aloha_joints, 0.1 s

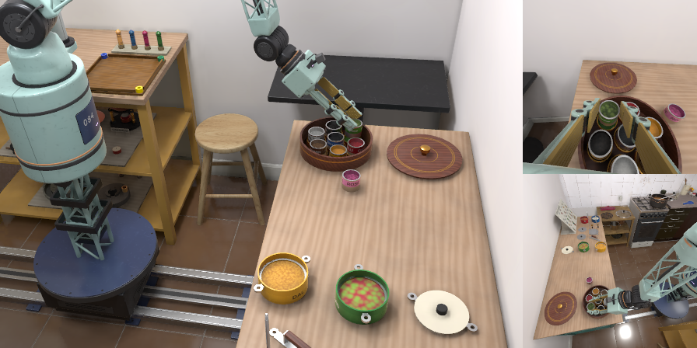R joints -11 55 111 -153 37 -8, 984 86 97, 75 -14 -65, -18 -98 0, 50. Torso joints 216. Camera 1015 -1374 1050, -17 76 -63, 98 19 -4
[-0.188, 0.956, 1.945, -2.669, 0.648, -0.139, 0.28, 0.216]

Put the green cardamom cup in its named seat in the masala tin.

[-0.187, 0.983, 1.938, -2.681, 0.667, -0.124, 0.27, 0.216]
